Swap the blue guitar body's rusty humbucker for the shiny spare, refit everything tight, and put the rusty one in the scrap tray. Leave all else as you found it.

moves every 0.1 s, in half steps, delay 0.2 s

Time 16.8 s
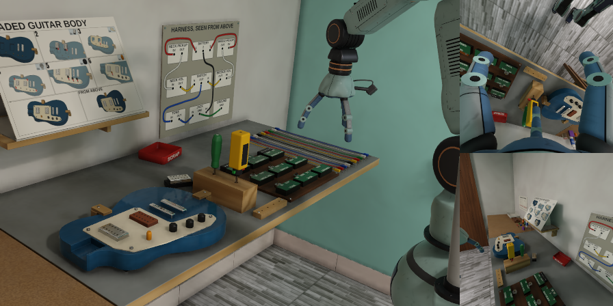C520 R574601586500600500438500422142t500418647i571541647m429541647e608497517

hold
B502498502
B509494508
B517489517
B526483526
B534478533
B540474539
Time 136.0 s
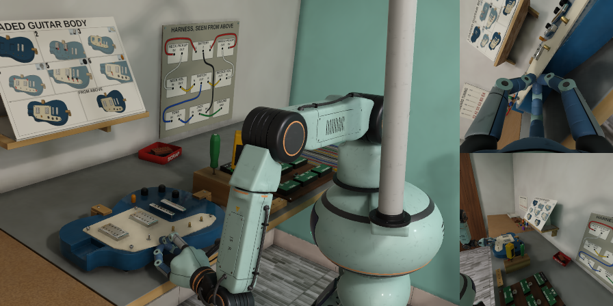C520 R471657513438497578499600503001t500491646i507505646m495505646e525579493

Rt500493500i505502501m493503501
Rt500496500i505502501m492502501
Rt500499501i503501501m492502502
R507502493t500500501m493502502
R516502478i501500500m494502502
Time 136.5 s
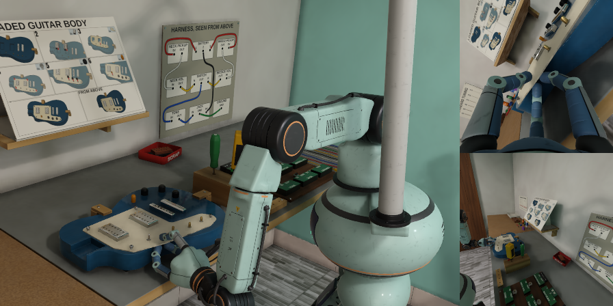C520 R471657513438497578499600503015t500483646i513508646m488508645e525579493

R523500471i501500500m499500501
R523500473m502499500
R515500483
hold
R500500498
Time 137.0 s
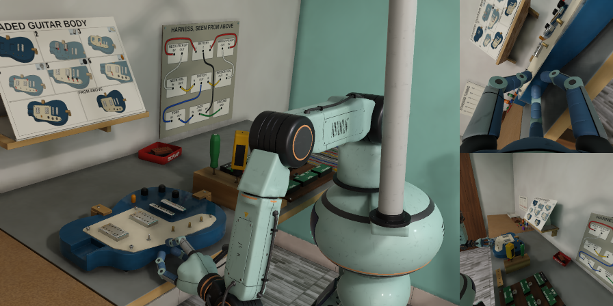C520 R475658507438497578498600503019t500483647i514509646m484509647e529579490

hold
hold
hold
R503486495488508502500t500489500i510506500m490506500
R505470493474518503500t500477500i520512500m480512500
R507456493462526505500t500477500i521512500m480512500
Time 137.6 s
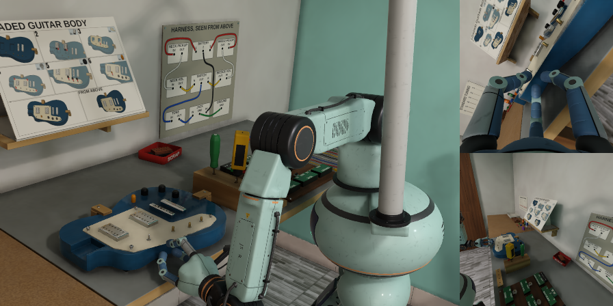C520 R476658507439497579498600502019t500482647i515509647m485508647e529578489

R507448495454532505500i514508500
R508446509450536506500
R507448527448536506500
R507450546448538506500
R507454556448538506500
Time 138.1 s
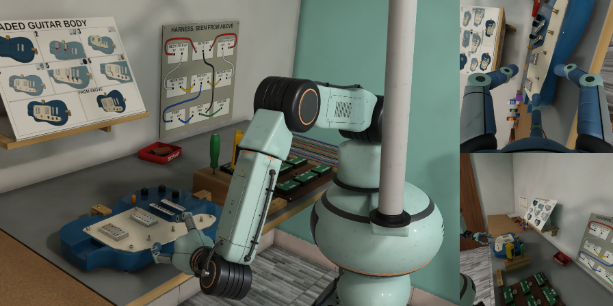C520 R478646507461528588488593465068t500458647i536521647m464521647e529553496

R506456562448536506500
R508456564448536506500
R511456565448538506500
R511456567450536506500
R513452575448536506500
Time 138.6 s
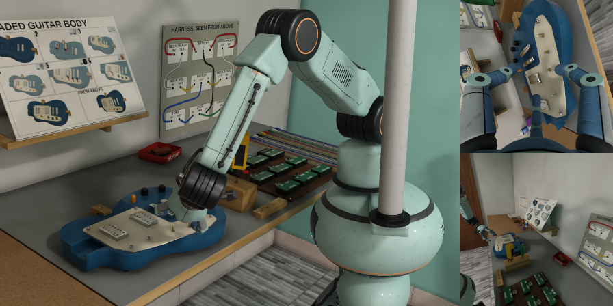C520 R481636521484563576468569435069t500457647i537522647m463521647e529529515

R514448583448536506500
R517448586448536504500
R519450586450536504500
R519450586450536506500
R523452587453536507500
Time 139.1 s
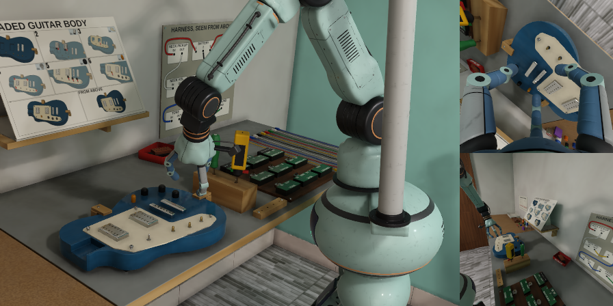C520 R486622543500594535438527427069t500457647i537522647m463521647e546503551

R528454588460542506500
R534454591473548505500
R542460592488554502500
R551466594498560498500
R558478597500556498500
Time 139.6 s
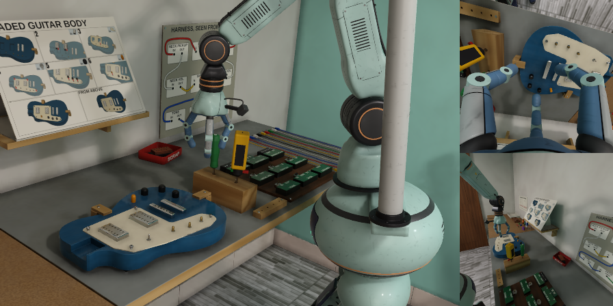C520 R492611564499600501414500448069t500457647i537522647m463521647e562495563

R562488600502550498500
R561500592504542497500
R554506577504532497500
R540506557502522498500
R526504538502516498500
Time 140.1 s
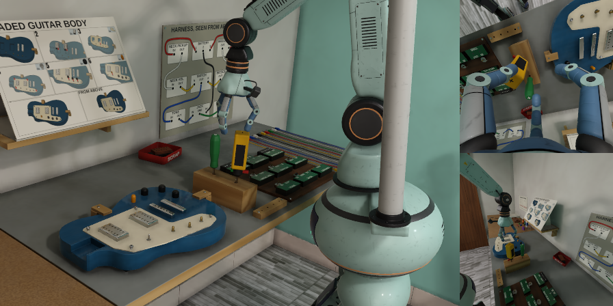C520 R508605590499600499400499495069t500457647i537522647m463521647e575492565

R512504518
R503502506
hold
R500500500
hold
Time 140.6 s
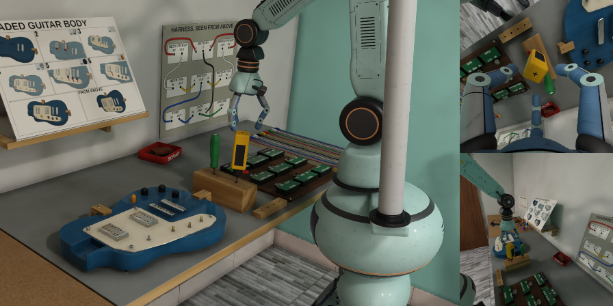C520 R514606599500600499400500508069t500457647i537522647m463521647e576492565

hold
hold
R500522500502498500500
R500544500502496500500
R500558500
R500560502
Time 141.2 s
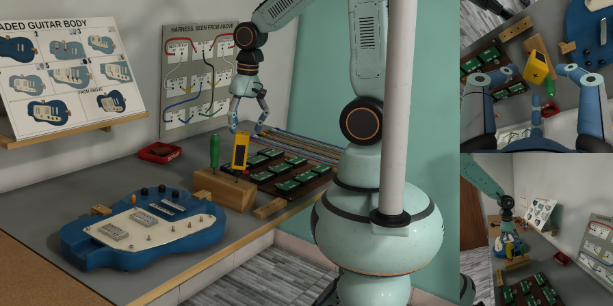C520 R514610599500600500400500506069t500457647i537522647m463521647e575492565

R500562500
R500562500
R500562500
R500558500
R500544500
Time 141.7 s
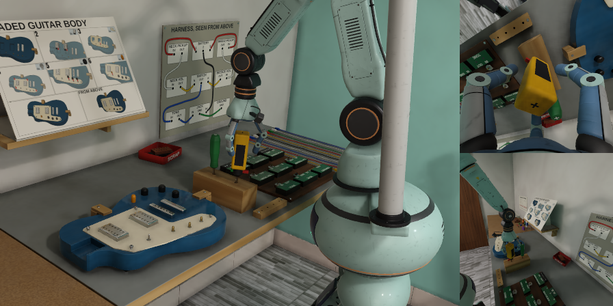C520 R514626599500600500400500506069t500457647i537522647m463521647e563496571

R502530500
R502516500
hold
hold
Rt500507500i495497500m506497500
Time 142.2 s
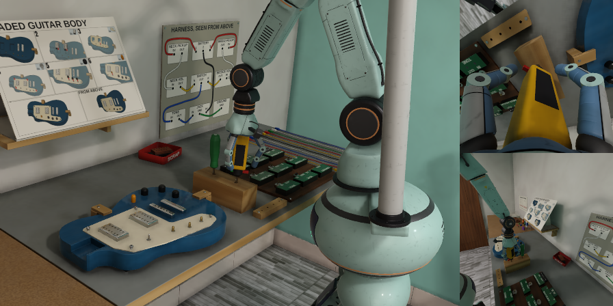C520 R514635599500600500400500506069t500457647i537522647m463521647e555499576

Rt500513500i490494500m511494500
Rt500513500i490494500m511494500
Rt500506500i491494500m505497500
Rt500504500i499499500m505497500
R500502500t500508497i490494496m511494496
Rt500517493i478488490m523487489
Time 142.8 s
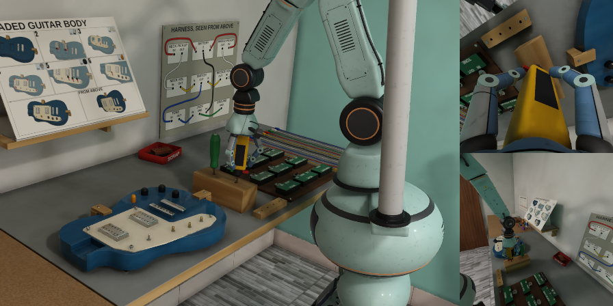C520 R514635599500600500400500506046t500471647i528516647m472516647e555499576

Rt500518492i475486488m525486487
R500496500t500518492i474486487m526486486
R500478500t500520490i472485485m528485484
R500458500
R502446500t500520491
R500440500i471486485m529485484
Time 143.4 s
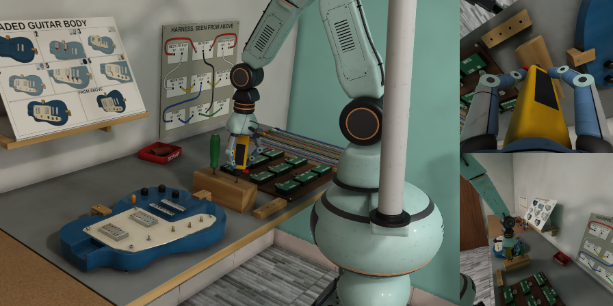C520 R514634599500600500400500506040t500474646i527514646m475514646e556498575

R500438500t500520490i471485484
R500442500
R500454500
R500466500
R500482500
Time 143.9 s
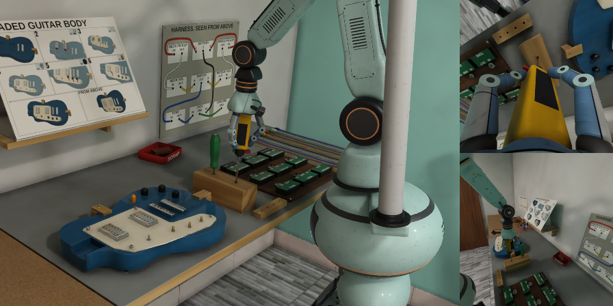C520 R514619599500600500400500506040t500475645i526514646m475514646e568494569

Rt500521490i470485484m530485483
hold
hold
R475498489500502500500
R447496478500506500500
R425494470500508500500
